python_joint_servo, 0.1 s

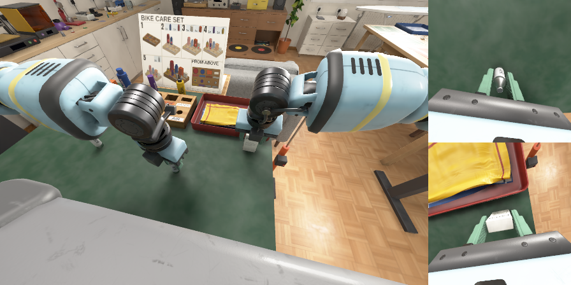R joints 130 19 -103 103 -97 78 -93, 513 -41 55, 26 -1 -97, -3 -100 0, 51. L joints 130 49 -101 136 87 -81 73, 379 176 48, 10 -3 -99, -24 -97 0, 28. Torso joints 381. Base. Head 12 52. Camera 197 16 416, 60 13 -79, 21 -98 0
right.servo_j([2.276, 0.336, -1.793, 1.801, -1.686, 1.361, -1.624])
right.gripper.move(0.051)
left.servo_j([2.260, 0.854, -1.760, 2.367, 1.524, -1.418, 1.274])
left.gripper.move(0.028)
torso.move(0.381)
base.move(0.000, 0.000, 0.000)
head.move(0.211, 0.909)

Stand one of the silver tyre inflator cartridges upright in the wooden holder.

right.gripper.move(0.048)
left.gripper.move(0.026)
